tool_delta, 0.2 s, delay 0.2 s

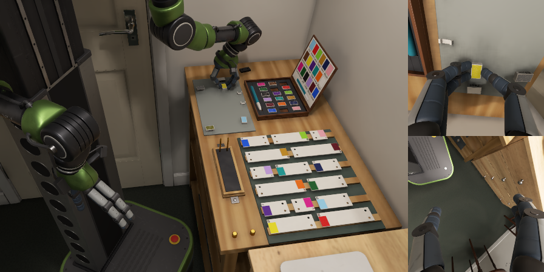R -208 684 434, 32 93 -17, 82 -36 -44, 126, tips 0 -75 146, 12 74 147, -12 74 147. L 99 865 1130, 0 100 0, -98 0 -19, 16, tips 0 17 145, 12 -15 146, -12 -15 146. Base. Camera 1708, 2 71 70, 100 -2 0

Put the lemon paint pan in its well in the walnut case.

R500500500i500500500m500500500 L502493477502499505485t500496499i500503499m500503499
